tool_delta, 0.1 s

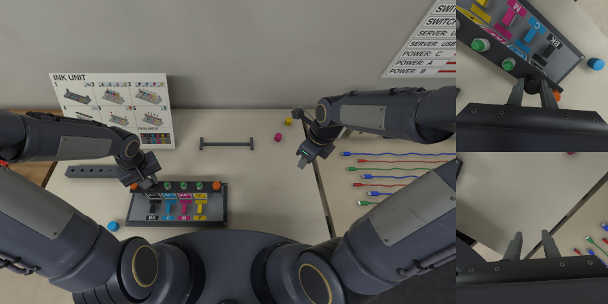R 245 573 334, 0 100 0, 73 0 69, 35. L -258 633 287, 0 100 0, -84 0 -54, 28. Base. Head 0 57. Camera 1545, 0 84 54, 100 0 0

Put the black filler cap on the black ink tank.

R500500500 L500500501500500506510 B500500500
